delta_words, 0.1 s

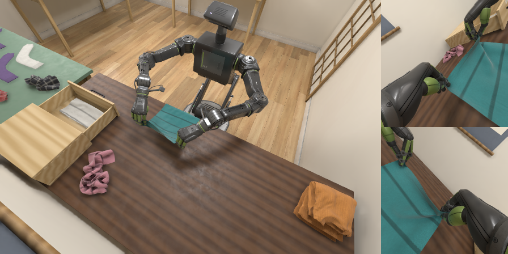R -215 763 533, -3 93 -37, -6 -37 -93, 0, tips 11 43 123, 21 47 125, 3 50 127, -12 47 122, -27 49 109. L -17 762 421, -34 93 -14, 86 37 35, 0, tips 13 -57 121, 22 -51 126, 3 -46 125, -13 -47 122, -28 -49 109. Base. Camera 886, 4 83 56, 100 -5 0

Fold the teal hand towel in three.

R right 0t511539475i497477487m503484491r500500500l500500500 L right 0t508469479i496526487m503510494r500500500l500499500
